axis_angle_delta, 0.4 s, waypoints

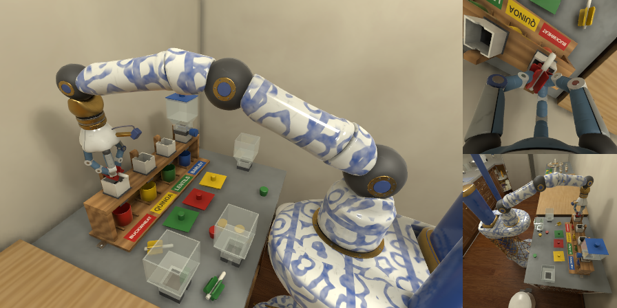R 683 76 213, 0 -14 -99, 2 99 -14, 10, tips 0 -18 144, 6 9 140, -5 9 140. Base. Camera 211 476 609, 27 -82 -51, -93 -35 7

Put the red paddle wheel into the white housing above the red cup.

position: 0.0 0.0 -1.0; gripper: 1.3; thumb: 0.0 2.6 -1.6; index: -2.1 -1.7 -1.9; middle: 2.1 -1.8 -2.0
base: 0.0 0.0 0.0
